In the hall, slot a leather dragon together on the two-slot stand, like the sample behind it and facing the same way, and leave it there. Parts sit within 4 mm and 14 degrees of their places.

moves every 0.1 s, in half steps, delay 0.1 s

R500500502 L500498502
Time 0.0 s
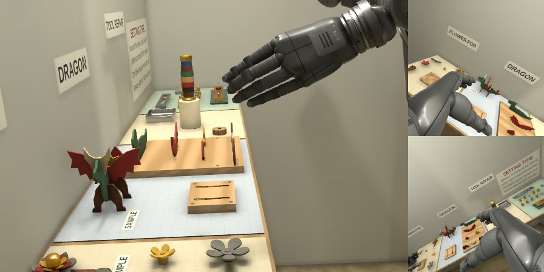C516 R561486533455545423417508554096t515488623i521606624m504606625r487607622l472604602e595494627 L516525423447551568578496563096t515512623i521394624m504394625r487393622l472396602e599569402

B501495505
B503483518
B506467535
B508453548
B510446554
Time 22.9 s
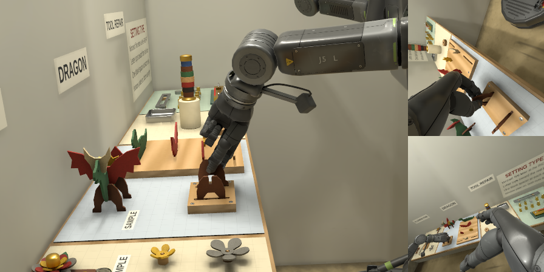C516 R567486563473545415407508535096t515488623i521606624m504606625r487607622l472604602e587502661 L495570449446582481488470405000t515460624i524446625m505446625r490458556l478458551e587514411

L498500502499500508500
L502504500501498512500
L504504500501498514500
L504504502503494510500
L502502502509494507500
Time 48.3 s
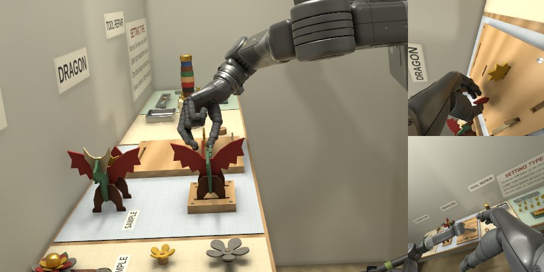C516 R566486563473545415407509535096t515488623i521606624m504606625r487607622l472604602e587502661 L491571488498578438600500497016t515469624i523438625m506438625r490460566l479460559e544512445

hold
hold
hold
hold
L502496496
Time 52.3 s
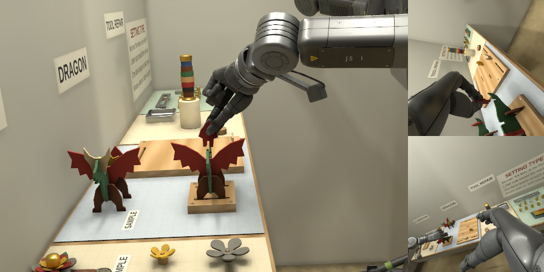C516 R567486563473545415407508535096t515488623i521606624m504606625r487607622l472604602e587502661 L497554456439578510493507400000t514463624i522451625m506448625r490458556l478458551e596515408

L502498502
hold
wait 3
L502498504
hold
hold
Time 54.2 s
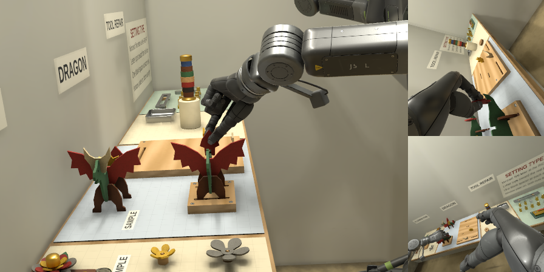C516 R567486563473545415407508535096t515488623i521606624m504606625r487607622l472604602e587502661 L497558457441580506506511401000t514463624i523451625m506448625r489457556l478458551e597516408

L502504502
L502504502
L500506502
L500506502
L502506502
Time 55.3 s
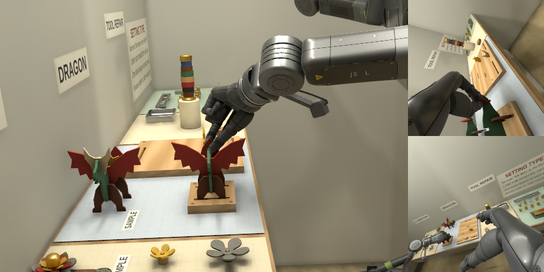C516 R567486563473545415407508535096t515488623i521606624m504606625r487607622l472604602e587502661 L497562457441580506506511401000t514463624i523451625m506448625r489457556l478458551e597516408

Lt502493498i499502500m500503499
Lt500501500i500500501m500499500
Lt500502500i499500500
Lt500502500i499500500m500498500
Lt500502500i500497501m500498500
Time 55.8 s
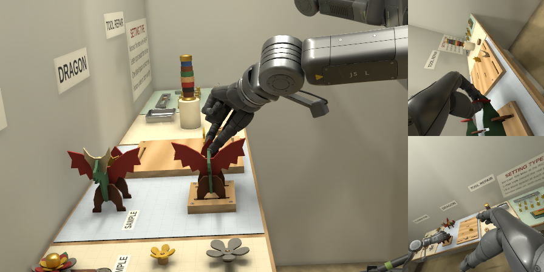C516 R567486563473545415407508535096t515488623i521606624m504606625r487607622l472604602e587502661 L497562457441580506506511401003t514465625i523449626m506446625r489457556l478458551e597516408

L500494502t500504500i500494501m500495500r500500501l500500501
L500488502t501506500i500489501m500493500r500501504l501502503
L502478502t501503500i500495499r501503505l500501503
L502470502500498500500t501500500i501492499r500501506l501502505
L501468508500494498500i501493499r500500503l500500503
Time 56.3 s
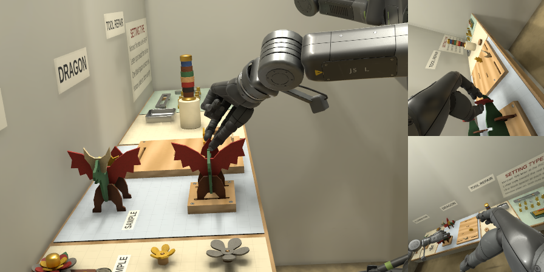C516 R567486563473545415407508535096t515488623i521606624m504606625r487607622l472604602e587502661 L497558457441580505506511401015t515470625i523442626m506438625r490460561l478460555e598516408

L500470518500486498500i501496499r500500502l500500503
L498474538500474496500r500500502l500500502
L495476554500464496500
L495482554500466496500r500500502
L496486544500472496500r500500502l501500501
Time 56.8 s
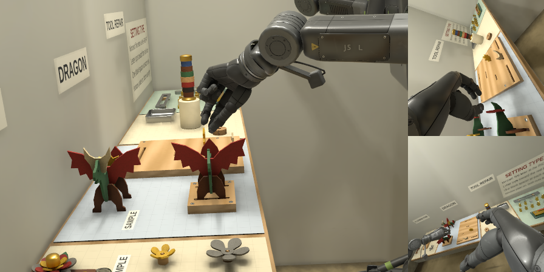C516 R567486563473545415407508535096t515488623i521606624m504606625r487607622l472604602e587502661 L496552466444582493528511405016t515469625i524438625m506438625r490459564l478460558e595515408

L498492524
L501496508502494500500l501501501
L502498500
L502498500500500500500
hold
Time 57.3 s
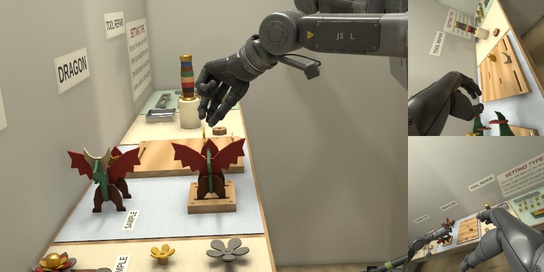C516 R567486563473545415407508535096t515488623i521606624m504606625r487607622l472604602e587502661 L496552468445583489535511407016t515469625i524438625m506438625r490460566l479461560e594515409

hold
Lt500501500i500498501
Lt499510502i499487503m499507494
Lt500525502i497472502m499518476
Lt500535499i493465498m499519459
Lt501532497i494471496m501508463
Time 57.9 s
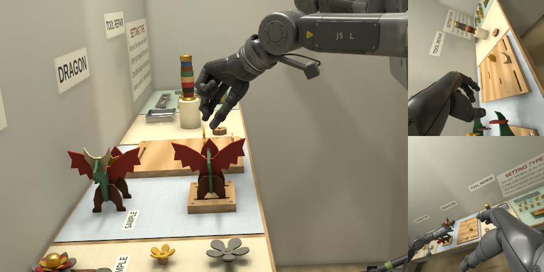C516 R567486563473545415407508535096t515488623i521606624m504606625r487607622l472604602e587502661 L496552468445583489535511407036t515486627i522416628m505453608r490460566l479461560e594515409

Li495484496m501501478
Lt500509498
Lm500500495
Lm500499497
L501498506500498500500t500490502i500505502
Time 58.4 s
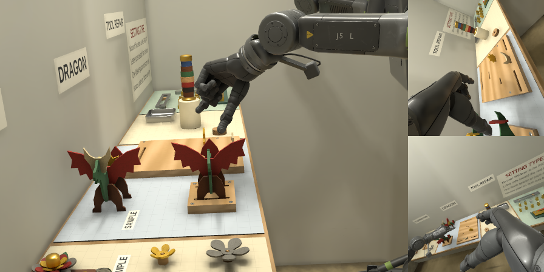C516 R567486563473545415407508535096t515488623i521606624m504606625r487607622l472604602e587502661 L496552468445583489535511407072t515512623i515394624m506457575r490460566l479461560e594515409

L501500514500494500500t500489502i499511502
L497504526500486498500t500489500i500511501
L496506536500476496500t500490500i500512500
L495508546501468494500t500490500i500511500
L495508550501464494500t500488500i500512500
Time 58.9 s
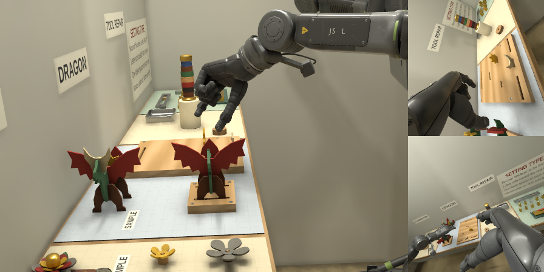C516 R567486563473545415407508535096t515488623i521606624m504606625r487607622l472604602e587502661 L495553474450584481549510414046t515495625i515412625m506456574r490460566l479461560e588514410

L495510554500462496500t500490500i500512500
L495508554500460496500t500491500i500511500
L495508554500460496500t500491500i500512500e424488539
L493508552502460496500t500491500i500512500
L493510552502462496500t500491500i500511500
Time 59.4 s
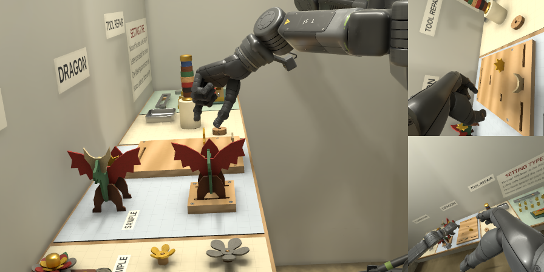C516 R567486563473545415407508535096t515488623i521606624m504606625r487607622l472604602e587502661 L494556487462586467576508435021t515480625i515431626m506456574r490460566l479461560e570512419

L495512554501460494500t500489500i500506500
L495512552501460494500t500497499i500504499
L493512552501460494500t501490497i502511497m500500498r500500498l500499498
L493514550501462494500t500499500i500501500m499500500r500501500l500499500e432494576
L495514550501462494500t500493499i500505499m500500499r500500499l500500499
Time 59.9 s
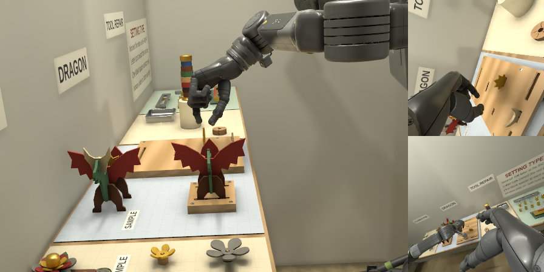C516 R566486563473545415407509535096t515488623i521606624m504606625r487607622l472604602e587502661 L492560498478588458592505462004t516468623i516443624m506456573r490460565l479461559e554512433

L495514546500462496500t501488496i502510496m500500497r500500497l500500498
L498514542500466496500t500501500i500498500m500500501r500500501l500500501
L496512536500472496500i498492502m500500502r500500502
L497512528500476496500t499507503r500500502
L498516520500482498500i499496501
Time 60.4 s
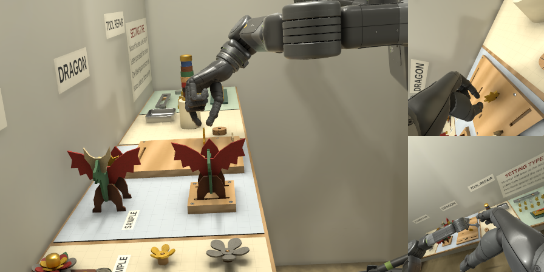C516 R566486563473545415407509535096t515488623i521606624m504606625r487607622l472604602e587502661 L491564509496589455600500493005t515468624i516439625m506456574r490460566l478461560e540513453

L501522512500490498500
L501524506500496500500
L502520500
L500512500
L502504500500500500500
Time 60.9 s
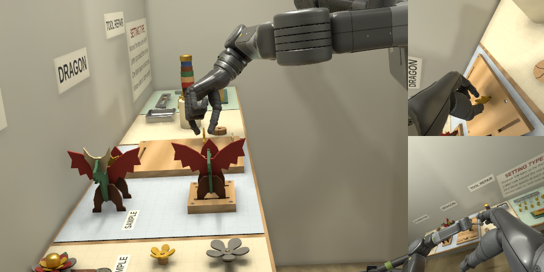C516 R567486563473545415407508535096t515488623i521606624m504606625r487607622l472604602e587502661 L491570511499589455600500498006t515469625i515439625m506456574r490460566l478461560e538516457

hold
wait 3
L500498498
L500498496
L502498496
hold
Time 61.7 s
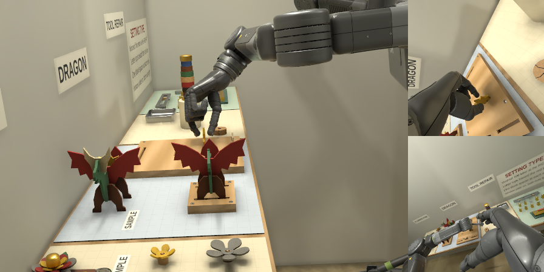C516 R566486563473545415407509535096t515488623i521606624m504606625r487607622l472604602e587502661 L491570511499589455600500498006t515469625i515439625m506456574r490460566l478460560e538516456

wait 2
Lt500493500i500504501
L500496500498500500500
Lt500493500i501506500
L502496500500500500500t500494499i501507499
Lt500494499i501507499
